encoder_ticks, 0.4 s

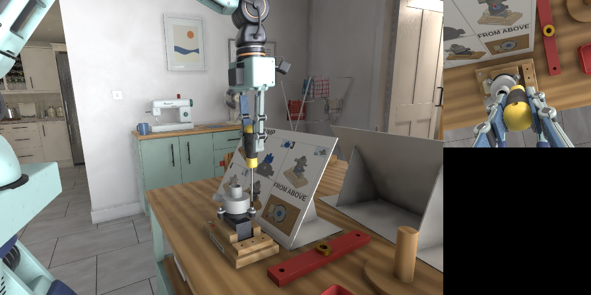R joints -11 29 -9 88 5 62 163, 561 36 271, 0 0 -100, 29 -96 0, 30. Torso joints 369. Base. Camera 362 -501 374, 22 95 -20, 97 -23 -4
1928,2382,1940,3054,2110,2759,3904,30,369,0,0,2048

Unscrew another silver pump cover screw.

1971,2383,2005,3058,2073,2750,3608,21,369,0,0,2048
